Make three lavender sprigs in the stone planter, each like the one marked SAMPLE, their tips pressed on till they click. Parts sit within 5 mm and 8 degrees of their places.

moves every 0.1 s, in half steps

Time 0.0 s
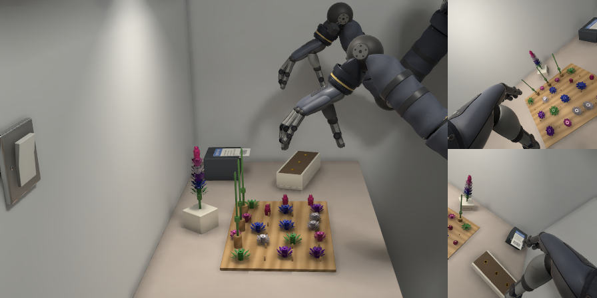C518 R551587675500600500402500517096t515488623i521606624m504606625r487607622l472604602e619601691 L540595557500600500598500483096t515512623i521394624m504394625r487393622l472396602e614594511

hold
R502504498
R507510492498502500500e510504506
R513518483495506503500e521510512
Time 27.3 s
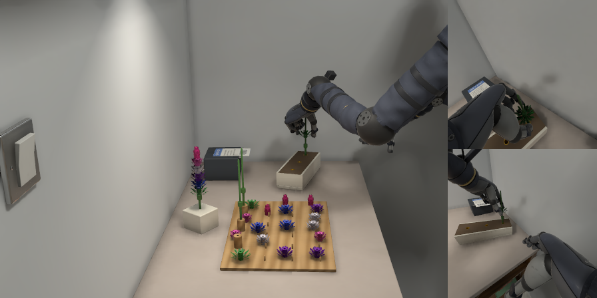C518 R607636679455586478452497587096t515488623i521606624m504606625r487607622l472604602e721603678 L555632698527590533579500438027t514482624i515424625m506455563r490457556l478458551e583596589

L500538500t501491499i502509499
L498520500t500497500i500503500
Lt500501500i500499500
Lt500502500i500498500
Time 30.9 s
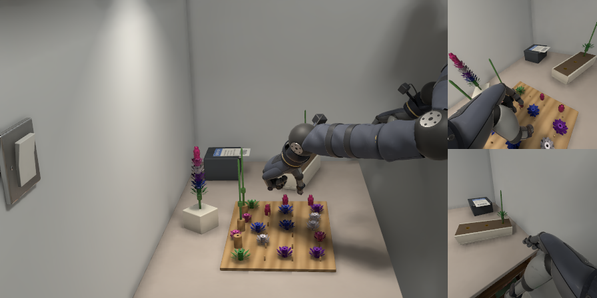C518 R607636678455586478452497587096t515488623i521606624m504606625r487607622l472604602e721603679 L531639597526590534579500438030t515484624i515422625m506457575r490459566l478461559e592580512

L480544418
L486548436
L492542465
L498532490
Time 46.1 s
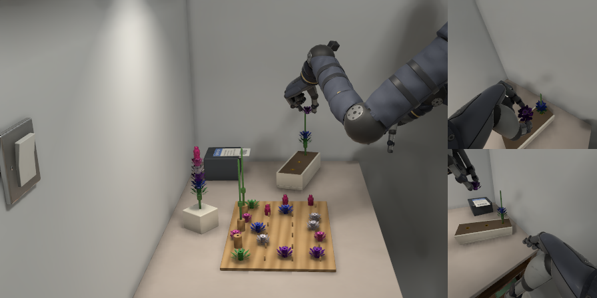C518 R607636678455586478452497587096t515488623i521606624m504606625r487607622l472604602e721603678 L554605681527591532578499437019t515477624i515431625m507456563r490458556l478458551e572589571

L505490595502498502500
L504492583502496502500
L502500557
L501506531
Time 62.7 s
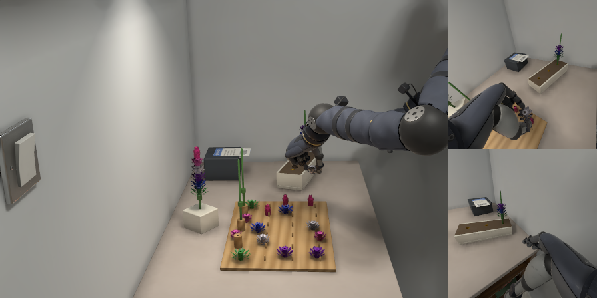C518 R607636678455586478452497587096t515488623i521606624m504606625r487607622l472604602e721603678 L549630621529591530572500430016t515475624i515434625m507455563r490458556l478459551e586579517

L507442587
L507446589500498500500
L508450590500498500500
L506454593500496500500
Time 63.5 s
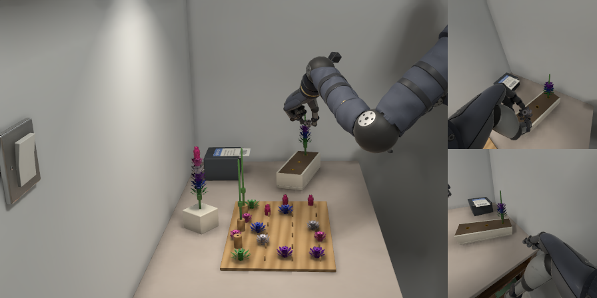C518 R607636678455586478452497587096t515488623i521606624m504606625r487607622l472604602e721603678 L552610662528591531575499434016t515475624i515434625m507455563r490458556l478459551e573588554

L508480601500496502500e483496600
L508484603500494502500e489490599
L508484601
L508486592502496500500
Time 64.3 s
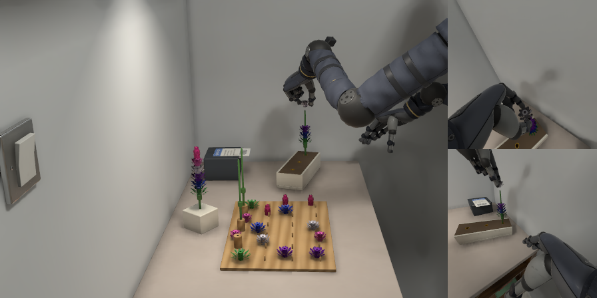C518 R607636679455586478452497587096t515488623i521606624m504606625r487607622l472604602e721603678 L554605697526591533578500438016t515475624i515434625m507455563r490458556l478459551e572584589

hold
hold
hold
L498504498
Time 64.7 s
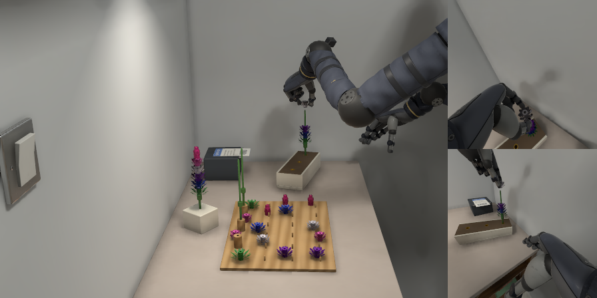C518 R607636678455586478452497587096t515488623i521606624m504606625r487607622l472604602e721603678 L555605698526591533578500438016t515475624i515434625m507455563r490458556l478459551e572585589

L497510497
L500516498
L500520500
L500524500
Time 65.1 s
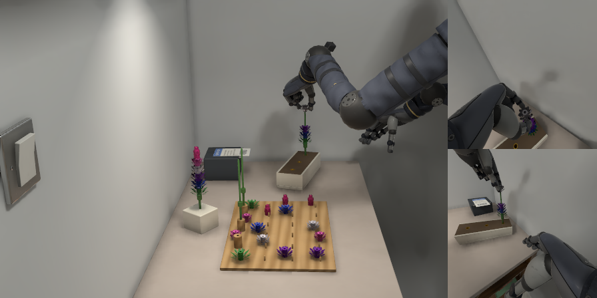C518 R607636678455586478452497587096t515488623i521606624m504606625r487607622l472604602e721603678 L554609698526591533578500438016t515475624i515434625m507455563r490458556l478459551e573586589

L500526500
L502532500
L502538500
L500538500
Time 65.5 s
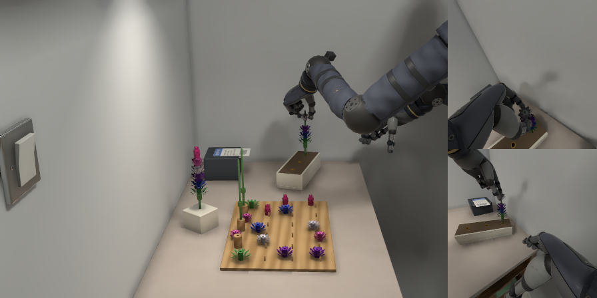C518 R607636678455586478452497587096t515488623i521606624m504606625r487607622l472604602e721603678 L555617698526591533578500438016t515475624i515434625m507455563r490458556l478459551e575588588

L500532500t501492498i501508498r500499499
L500518500t500497500i500503500r500499500
L502506500t500501500i500499500r500501500
Lt500502500i500498500r500501500
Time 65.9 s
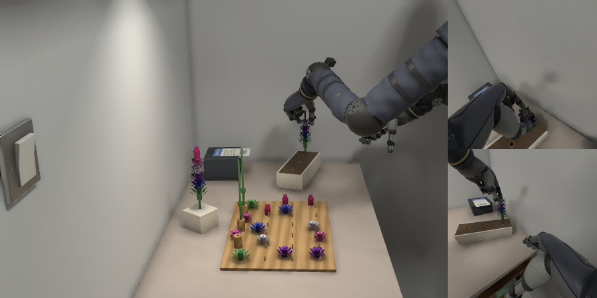C518 R607636679455586478452497587096t515488623i521606624m504606625r487607622l472604602e721603678 L555620698526591533578500438017t515476624i515433626m507455563r490458556l478458551e576590588

Lt500503500i500497500
hold
Lt500501500i500497500m500501502r500500502l500501501
Lm500501506
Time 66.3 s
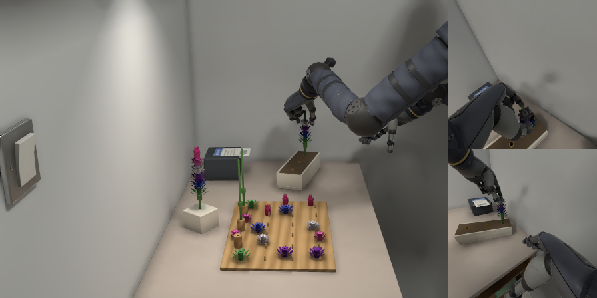C518 R607636678455586478452497587096t515488623i521606624m504606625r487607622l472604602e721603678 L555620698526591533578500438021t515479624i515429626m507456563r490458557l478459551e576590588

Lr500501506l501502505
Lm500500506r500501504l501501504
Lm500500506
Lm500500502r500500502l500500502
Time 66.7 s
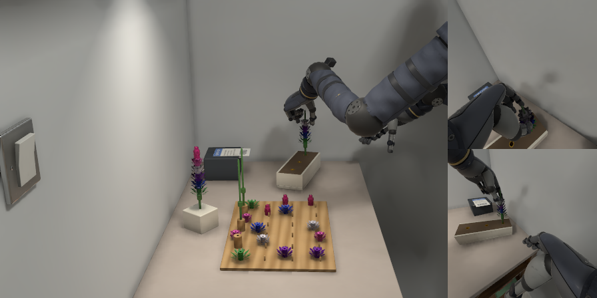C518 R607636678455586478452497587096t515488623i521606624m504606625r487607622l472604602e721603678 L555620698526591533578500438021t515479624i515428625m507457572r490459562l479460556e576590588

Lm500500502
Lm499500502r500500502l500500502
Lr500500502l500500502
L500496500r500500502
L500474500r500500502
L497448497e481480498
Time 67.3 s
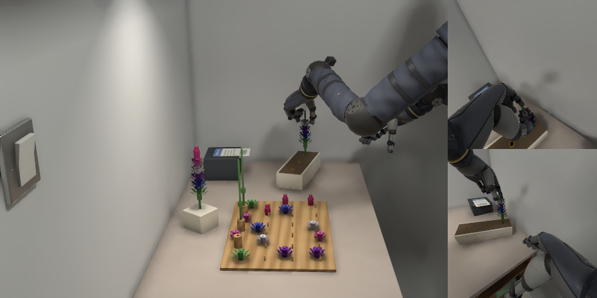C518 R607636678455586478452497587096t515488623i521606624m504606625r487607622l472604602e721603678 L555618698526591533578500438021t515479624i515428626m506457574r490459565l478461559e576589588

L486436474500498500500e473476481
L477438450
L465456424500496498500
L457478407500496498500
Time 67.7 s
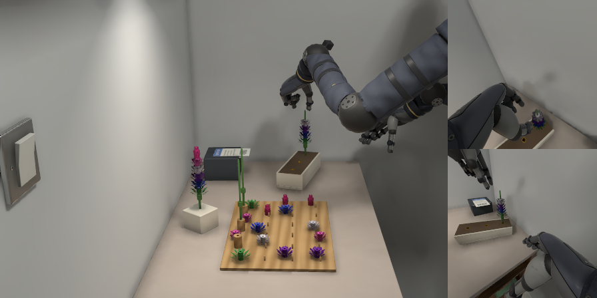C518 R607636679455586478452497587096t515488623i521606624m504606625r487607622l472604602e721603678 L550606688525591534580500440021t515479624i515428626m506457574r490459566l478461559e570586580

L454488402500496500500
L454488402500496500500
L454488404500496500500
L454490404500496500500e495482415
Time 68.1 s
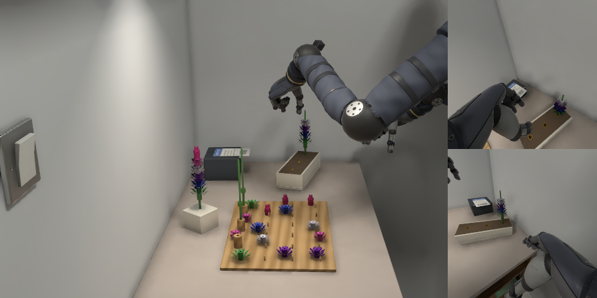C518 R607636678455586478452497587096t515488623i521606624m504606625r487607622l472604602e721603679 L539603666524591535582501442021t515479624i515428626m506457574r490459566l478461559e569585561

L454490402500494498500
L452490402500494498500
L454492402498496500500
L454492402498496500500
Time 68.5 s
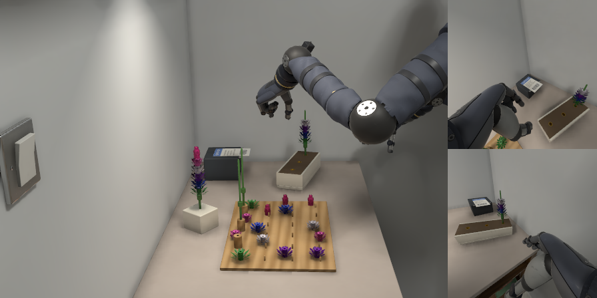C518 R607636678455586478452497587096t515488623i521606624m504606625r487607622l472604602e721603679 L529601644523591535584500446021t515479624i515428626m506457574r490459566l478461559e570580543

L454492404500496500500
L454496402500496500500
L454496402500494500500
L454496402
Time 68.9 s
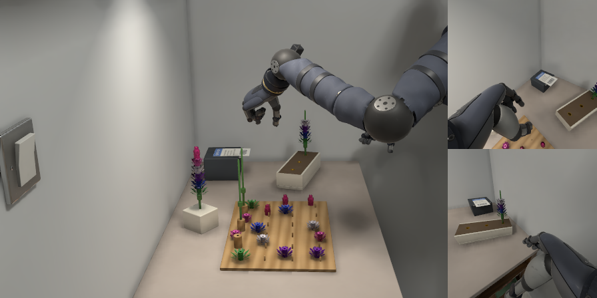C518 R607636678455586478452497587096t515488623i521606624m504606625r487607622l472604602e721603679 L518600623521591536586500449021t515479624i515428626m506457574r490459566l478461559e574575528

L454498402500496498500
L452500402500494498500
L454500402500494500500
L454502402500496500500
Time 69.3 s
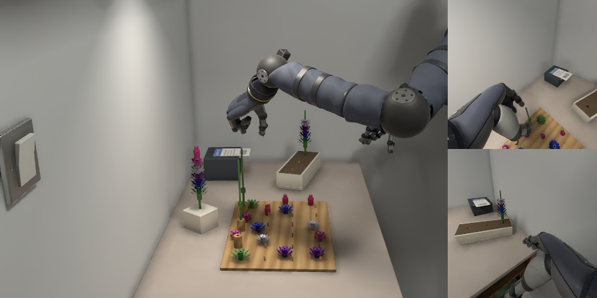C518 R607636678455586478452497587096t515488623i521606624m504606625r487607622l472604602e721603679 L508599601520590537588500452021t515479624i515428626m506457574r490459566l478461559e578570518

L454514404500494500500
L457528409500494500500
L464552422498496500500
L470576437
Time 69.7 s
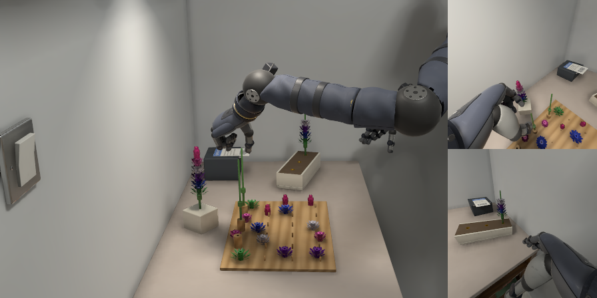C518 R607636678455586478452497587096t515488623i521606624m504606625r487607622l472604602e721603678 L499604583519590538589500455021t515479624i515428626m506457574r490459566l478461559e581569514

L481596461500498500500
L492604481e506532517
L499608494
L500606500
